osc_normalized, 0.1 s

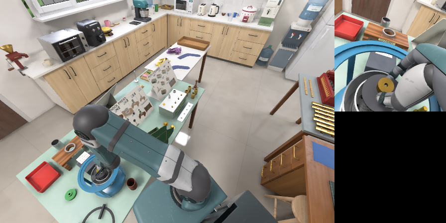R 453 322 222, -7 34 -94, 98 20 0, 11, tips 14 28 124, 15 64 126, 6 45 62. Base. Camera 6 130 1063, 55 -36 -76, -55 -84 0

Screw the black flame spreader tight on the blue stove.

[0.000, 0.000, 0.000, 0.067, 0.007, -0.062, 1.00, 0.000, 0.000, 0.000, 0.000, 0.000, 0.000, 0.000, 0.000, 0.000, 0.000, 0.000, 0.000]
